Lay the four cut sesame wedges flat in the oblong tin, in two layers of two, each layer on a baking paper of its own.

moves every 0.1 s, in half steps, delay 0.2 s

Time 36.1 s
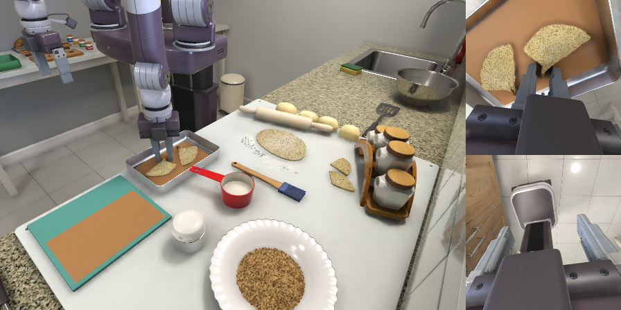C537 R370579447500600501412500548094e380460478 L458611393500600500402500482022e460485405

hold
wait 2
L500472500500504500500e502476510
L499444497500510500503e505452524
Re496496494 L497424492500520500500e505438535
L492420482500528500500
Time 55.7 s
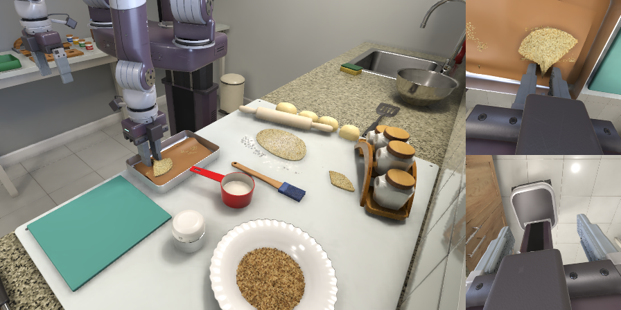C537 R370579447500600501412500548094e379459477 L451610389500600499437499423022e455485406

L504470502500502500500
L508438501500502500503
L523418501500504500500
L541414500500506500503
L572438500500506500500
L598466500501506498503
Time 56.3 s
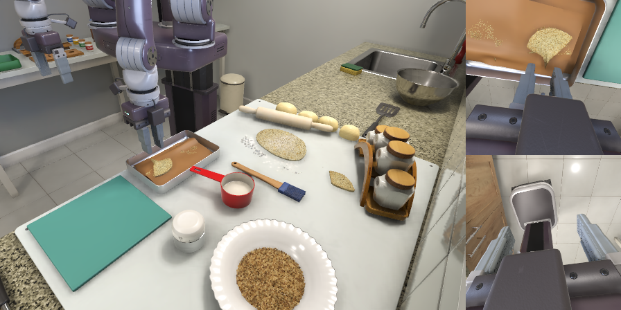C537 R370579447500600501412500548094e379459477 L455595388500600499434499425028e461473414

L613488499501508498500
L615498500501508498503
L617502501501506498500
L617504501501506498503
L617504499501508498500
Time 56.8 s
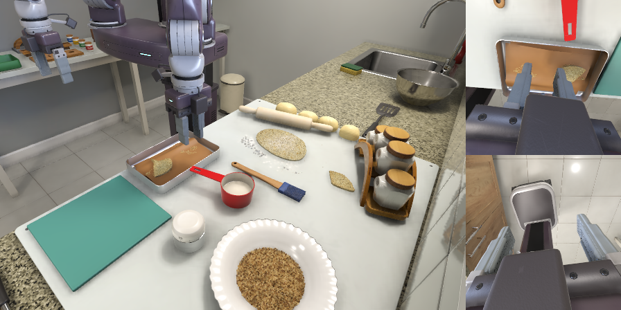C537 R370579447500600501412500548094e379459477 L484591388499600499430499429034e480470416

L617502501501508498500
L615502500499506497500
L617504501499506497505
L617504501499506497500
L617502501501508498503
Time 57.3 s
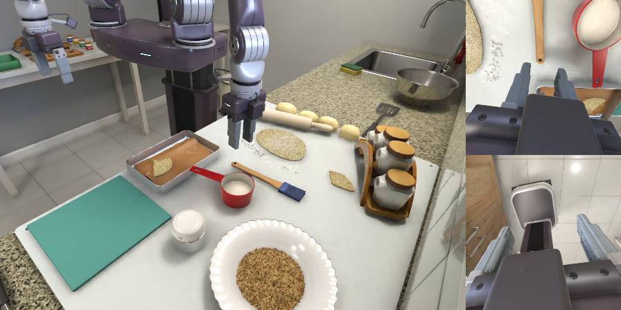C537 R370579447500600501412500548094e379459477 L515592387499600499425499434042e499474417

L617502499501508498500
L617504501499506497503
L615502500499506497500
L613502499499508497500
L608502502499508497500
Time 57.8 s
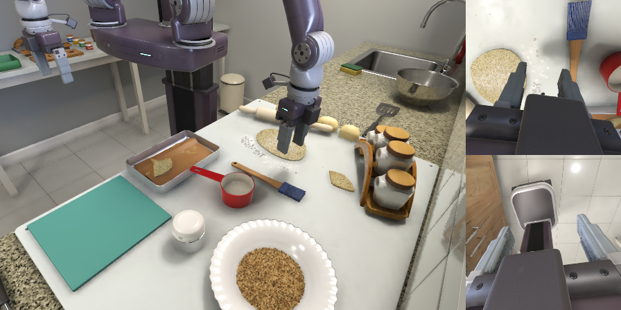C537 R371579447500600501412500548094e379459477 L546593386499600500421499438048e516483419

L597502501501506498504
L580502501501504498500
L565502501499504497500
L538500503
hold
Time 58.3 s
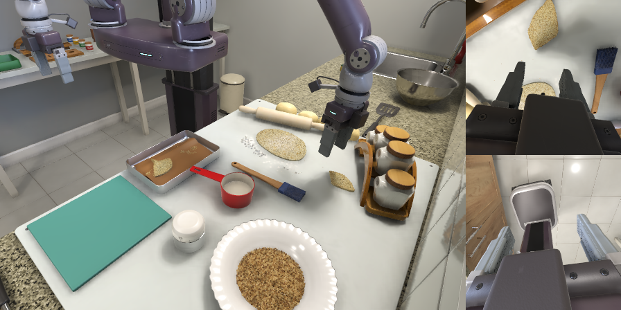C537 R371579447500600501412500548094e379459477 L570594386499600500418499443052e528494420

hold
hold
L500498500
hold
L497514503500500500488
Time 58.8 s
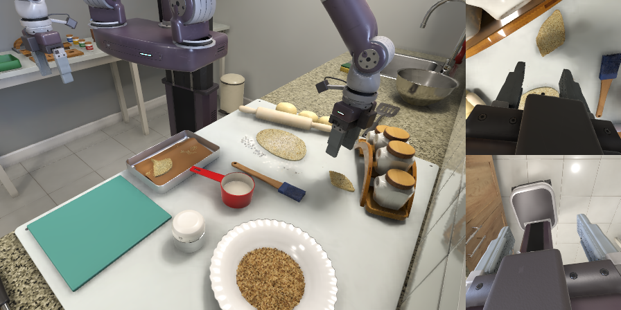C537 R370579447500600501412500548094e379459477 L571594386500600499418499443052e528494420

L493540506
L492560508500502500491
L493564506
L496558505
L496546505
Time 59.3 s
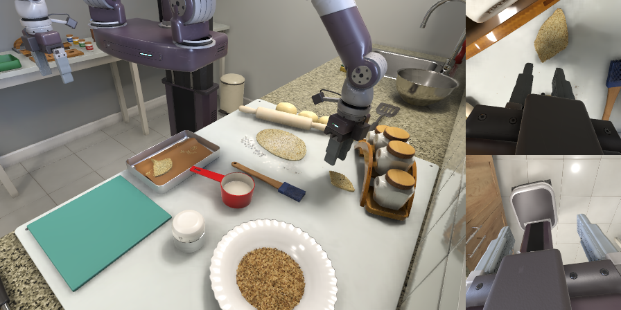C537 R371579447500600501412500548094e379459477 L570606387499600500417499444031e530502419

L497530503
L497512503
L499500502
hold
L499498502500500500476
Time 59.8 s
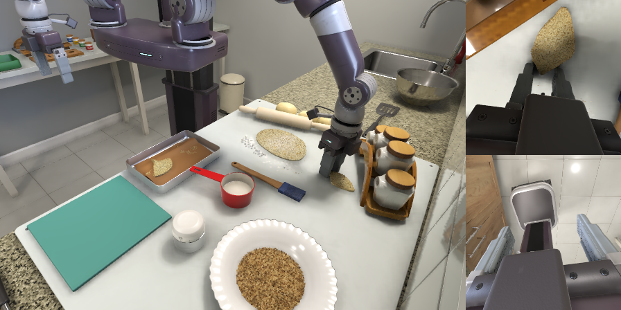C537 R370579447500600501412500548094e379459477 L570613387500600500417500444031e531507418

hold
hold
L499498502500500500497
hold
L499498502500500500506
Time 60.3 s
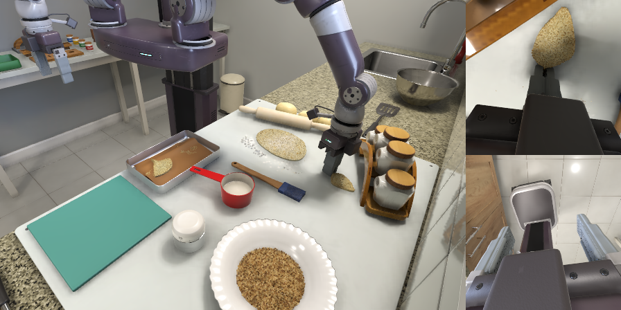C537 R371579447500600501412500548094e379459477 L570613387500600500417500444000e531507418

L500494500
L501476498
L504452495
L504428495
L502414494
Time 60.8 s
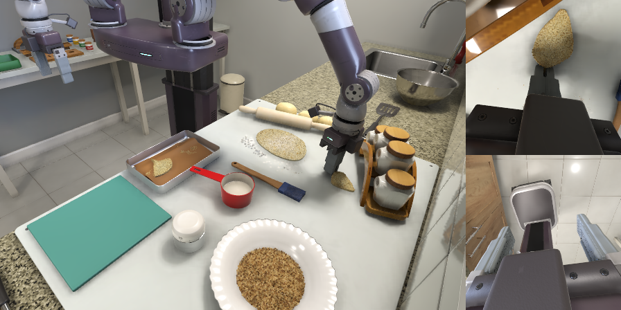C537 R371579447500600501412500548094e379459477 L571608386500600500417500444003e530504418

L500402500
L498396504
L496398505
L495414507
L498448506
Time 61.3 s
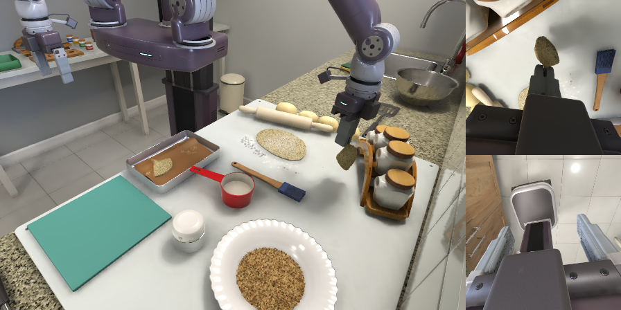C537 R371579447500600501412500548094e379459477 L571583386500600499417500444003e525487422

hold
hold
hold
hold
hold
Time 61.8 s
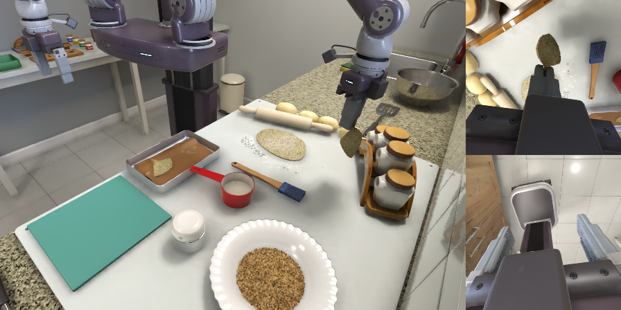C537 R371579447500600501412500548094e379459477 L571577386500600500417500444003e524484424

hold
hold
hold
L466498503
L430498506
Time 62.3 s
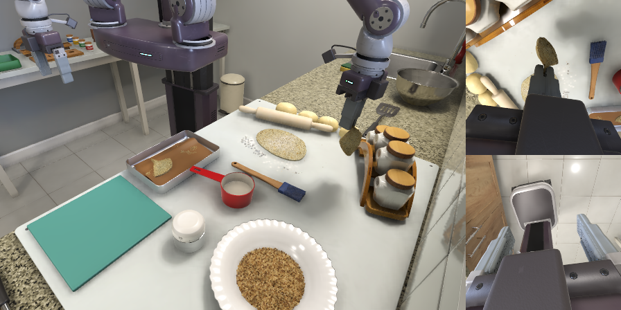C537 R371579447500600501412500548094e379459477 L570577386500600500417500444003e524484424

L404496508
L394496510
L391498511
L392498509
L392498509
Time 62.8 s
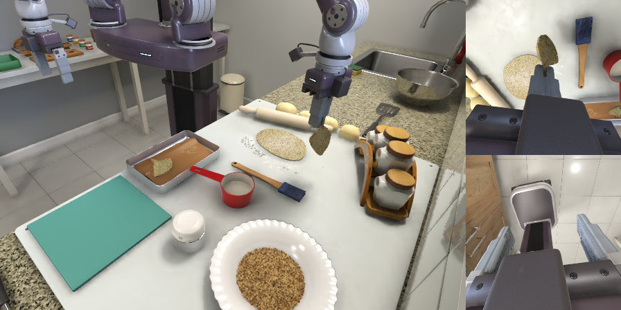C537 R370579447500600501412500548094e379459477 L547577388500600499417500444003e511473425

L390498510
L391498511
Re499500502 L392498509e448472500
L390498508
L390498508
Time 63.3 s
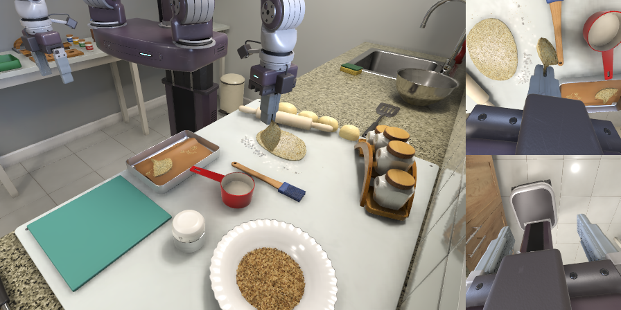C537 R370579447500600501412500548094e379459477 L518577390500600500417500444003e496465426

L391500511
L391500511
L391502511500500500500
L393508512
L408530512
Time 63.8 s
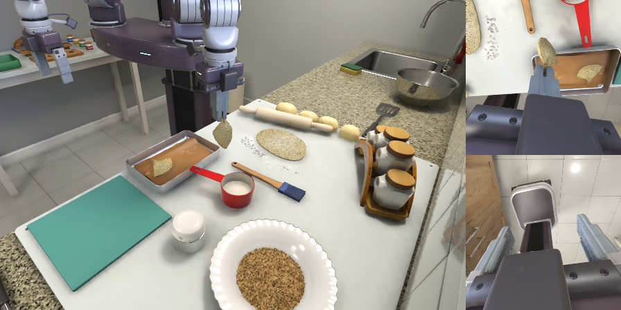C537 R370579447500600501412500548094e379459477 L486578392501600500417501444003e481461427

L428556518
L447572534
L458576550
L464570556
L469562554
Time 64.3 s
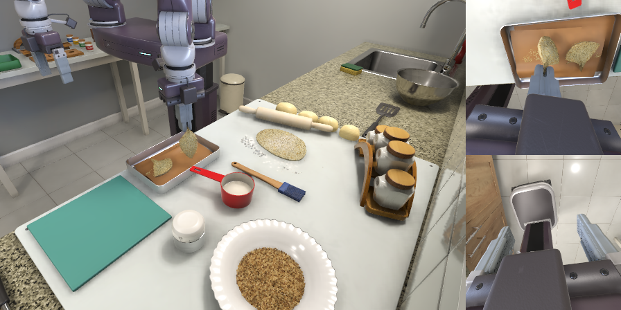C537 R370579447500600501412500548094e379459477 L471593399501600500417501444003e471469419

L477556545
Re499500502 L486550533e482546460
L493542523
L494532515
L496516509
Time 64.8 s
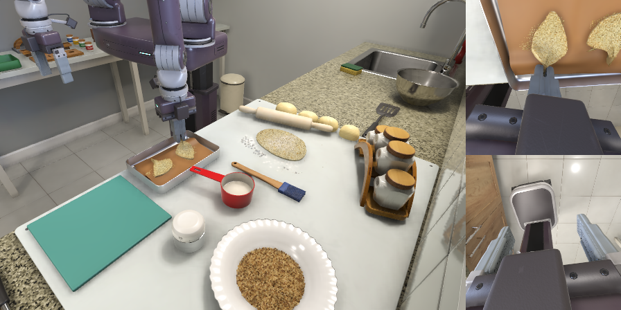C537 R370579447500600501412500548094e379459477 L466608409501600500417500444003e465481410

L500504506499500502519
hold
hold
hold
hold
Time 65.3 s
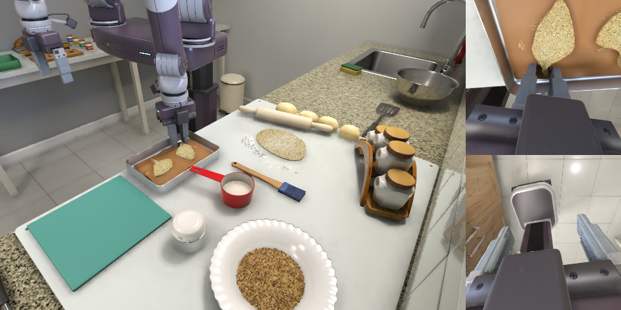C537 R370579447500600501412500548094e379459477 L465610410500600500417500444022e465483409

hold
Re502508512 L499470502500500500504e501472529
Re503506514 L501442503500500500518e505444545
Re501504509 L500420504e507424551
L501410503500500500512e509420571
L499412502
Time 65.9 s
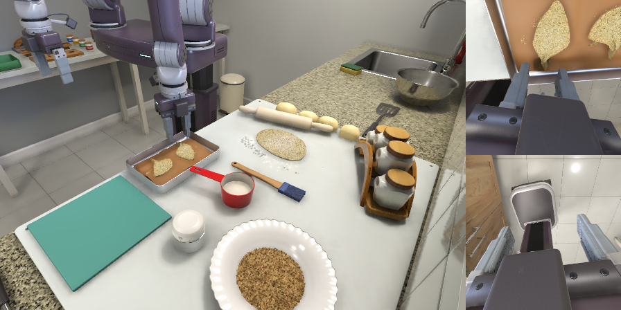C537 R370579447500600501412500548094e380460479 L465600410500600499417499444040e466473416

L499418502500500500508
L499426502
L501442503
Re497494492 L501466503e503482529
Le502496512
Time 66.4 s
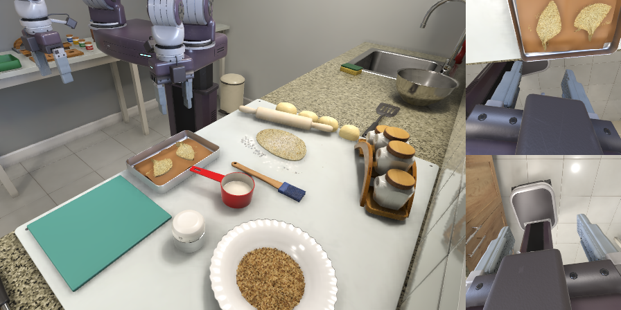C537 R370579447500600501412500548094e380461479 L465579410500600499417499444060e468457436

L500498500
hold
hold
hold
hold
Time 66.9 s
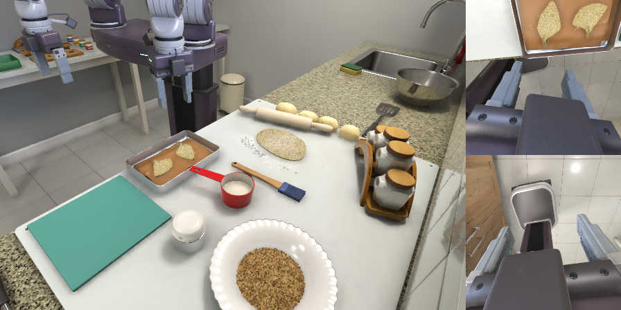C537 R370579447500600501412500548094e380460478 L465578410500600499417499444060e469457438

hold
hold
hold
hold
hold
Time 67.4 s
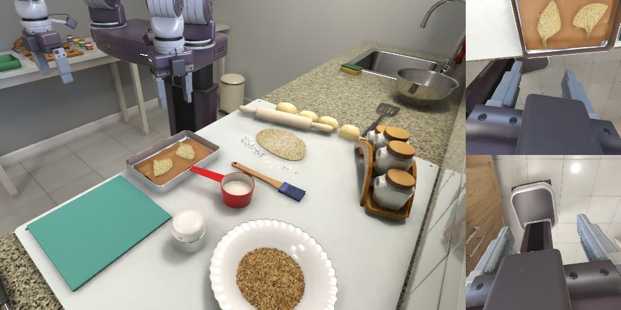C537 R370579447500600501412500548094e380460478 L465578410500600499417499444060e469457438

hold
hold
hold
hold
hold
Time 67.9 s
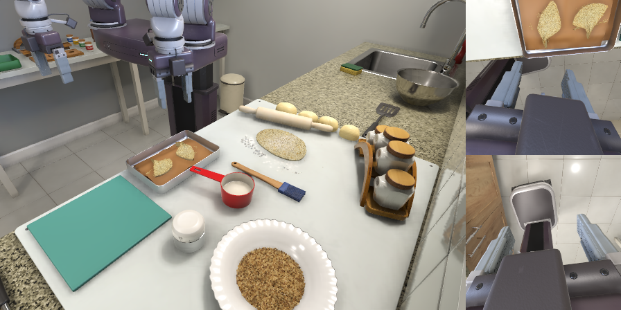C537 R370579447500600501412500548094e380460478 L465578410500600499417499444060e469457438

done
